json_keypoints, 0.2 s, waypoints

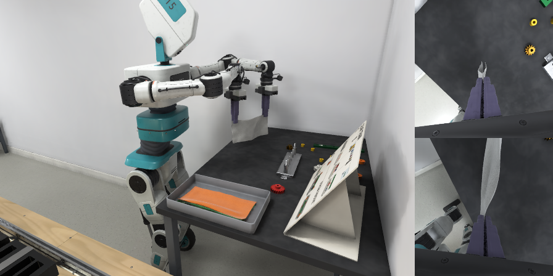R 366 156 160, 0 -1 -100, 76 -65 1, 3. L 501 314 162, 1 0 -100, 76 -65 0, 2. Base. Camera 658 -1074 538, -32 88 -35, 94 33 -3
{"right": {"points": [365.0, 157.0, 280.4, 357.0, 163.2, 160.3, 374.1, 148.6, 160.5]}, "left": {"points": [500.1, 314.3, 281.5, 509.2, 306.9, 161.6, 492.2, 321.3, 161.5]}, "base": [0.0, 0.0, 0.000]}

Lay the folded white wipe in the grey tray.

{"right": {"points": [357.4, 163.8, 280.6, 348.7, 171.0, 160.6, 365.7, 155.5, 160.6]}, "left": {"points": [497.6, 317.6, 282.5, 504.5, 310.6, 162.4, 489.7, 324.1, 162.5]}}
